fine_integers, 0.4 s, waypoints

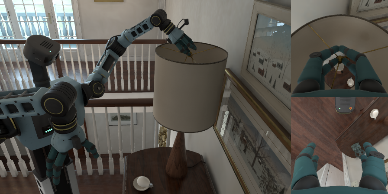R 492 -128 1475, 0 0 -100, 0 100 0, 112, tips 19 -66 131, 19 66 131, -19 66 131, -19 -66 131. L 407 602 1622, 68 36 -64, 47 -88 -1, 0, tips 19 5 131, 19 -8 130, -19 -10 130, -19 14 131. Camera 951 -326 1973, -58 64 -51, 74 68 1
49171,-12807,147488,-20,-31411,1,11170,1858,-6584,13116,1857,6568,13122,-1857,6568,13122,-1857,-6568,13122,40717,60189,162183,-25892,-6412,-12154,0,1884,518,13072,1857,-792,13016,-1857,-1034,13021,-1857,1395,13070

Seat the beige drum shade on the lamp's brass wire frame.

49215,-12777,147459,-28,-31415,-8,11170,1858,-6583,13117,1857,6567,13123,-1857,6567,13122,-1857,-6567,13123,41018,60316,161982,-25980,-6450,-12053,1094,1884,1614,13167,1857,-1594,13118,-1857,-1635,13121,-1857,1695,13070
